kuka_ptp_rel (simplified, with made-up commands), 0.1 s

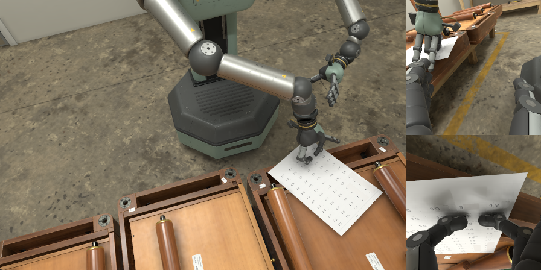R joints 71 -14 -100 51 -56 -25 33, 588 175 102, 34 14 -93, -43 90 -2, 14, tips 0 -18 128, 23 103 129, 0 15 130, -23 103 129. L joints -40 48 11 102 -44 36 84, 344 287 138, 50 -83 -27, -86 -42 -29, 126, tips 0 76 145, 23 -74 147, 0 -74 147, -23 -74 147. Torso joints 394. Camera 1102 -247 1103, -59 6 -81, 24 96 -10

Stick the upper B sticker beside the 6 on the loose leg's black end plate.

R: PTP_REL {A1 0.01, A2 0.01, A3 0.01, A4 0.05, A5 -0.02, A6 -0.02, A7 0.03}
R: GRIP(11.2)
R: SET_thumb({thumb_x 0.0, thumb_y 1.6, thumb_z -0.2})
R: SET_index({index_x 0.0, index_y -1.5, index_z 1.0})
R: SET_ring({ring_x 0.0, ring_y -1.5, ring_z 1.0})
